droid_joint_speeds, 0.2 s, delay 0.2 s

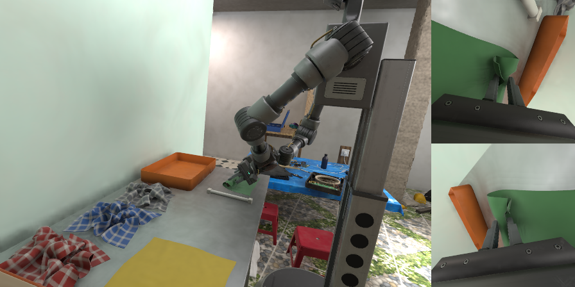R joints 10 17 -73 85 48 -43 -60, 455 -103 24, 77 5 -64, -64 -4 -77, 19. L joints 47 2 -129 80 14 -82 28, 447 25 24, 77 5 -64, 64 4 77, 19. Torso joints 916. Base. Camera 143 1082 452, 35 -91 -21, -92 -38 8

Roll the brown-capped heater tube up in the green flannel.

[0.00, 0.00, 0.00, 0.00, 0.01, 0.00, -0.01, 0.69, 0.01, 0.00, -0.01, 0.02, 0.00, 0.00, 0.00, 0.69, 0.000, 0.000, 0.000, 0.00]
